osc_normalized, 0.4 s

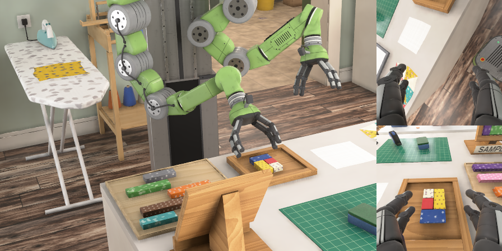R 563 97 73, 77 12 -63, 16 -99 0, 106, tips 18 -61 147, 18 61 147, -18 61 147, -18 -61 147. L 301 399 129, 47 -9 -88, -74 -59 -33, 126, tips 18 74 147, 18 -74 147, -18 -74 147, -18 74 147. Base. Camera 2163 -430 857, -90 18 -39, 22 97 -6

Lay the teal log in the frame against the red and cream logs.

[0.295, -0.440, 0.107, 0.006, -0.058, 0.003, -0.68, 0.000, 0.000, 0.000, 0.000, 0.000, 0.000, 0.000, 0.000, 0.000, 0.000, 0.000, 0.000, 0.001, -0.002, 0.001, 0.000, 0.000, 0.000, -1.00, 0.000, 0.000, 0.000, 0.000, 0.000, 0.000, 0.000, 0.000, 0.000, 0.000, 0.000, 0.000, 0.000, 0.000, 0.000]
